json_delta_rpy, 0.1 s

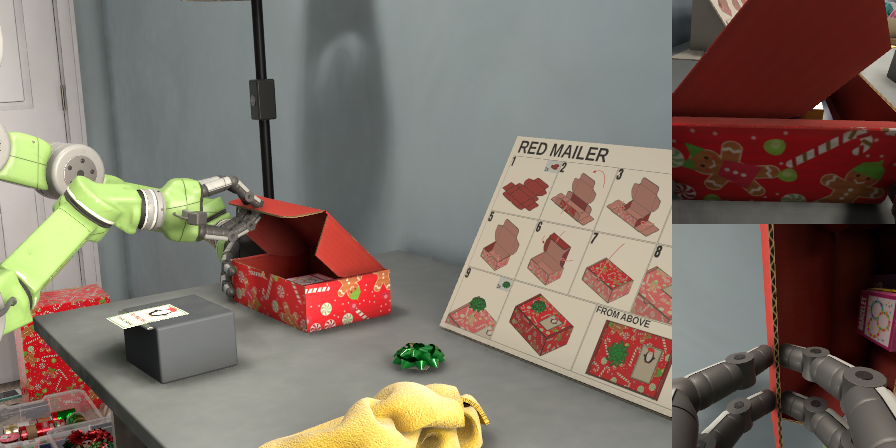R 524 2 926, 99 5 -15, -15 0 -99, 0, tips 18 -13 145, 18 2 145, -18 3 144, -18 -13 146. L 600 91 797, 6 -97 -24, -100 -7 1, 126, tips 19 80 142, 18 -84 140, -18 -82 141, -18 80 142. Base. Camera -37 -1281 1169, 48 86 -19, 87 -49 -5

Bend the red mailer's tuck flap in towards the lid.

{"right": {"position": {"x": 0.1, "y": 0.0, "z": -5.3}, "rotation": {"roll": 0.0, "pitch": 1.0, "yaw": 0.1}, "thumb": {"thumb_x": 0.0, "thumb_y": -1.1, "thumb_z": -0.2}}, "left": {"position": {"x": 0.3, "y": 0.0, "z": -0.3}}}
